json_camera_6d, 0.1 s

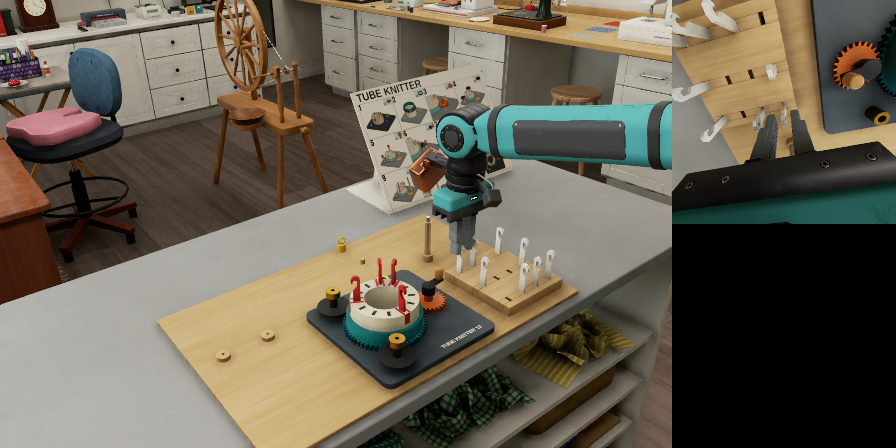R 235 39 1162, 5 88 47, -81 31 -49, 19. Camera 674, -5 -88 -46
{"arm": {"position": [0.235, 0.039, 1.162], "rotation": [0.579, 0.356, -0.734, -0.814, 0.305, -0.494], "gripper": 0.019}}

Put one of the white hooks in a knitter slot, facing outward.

{"arm": {"position": [0.235, 0.043, 1.163], "rotation": [0.579, 0.356, -0.734, -0.814, 0.305, -0.494], "gripper": 0.000}}
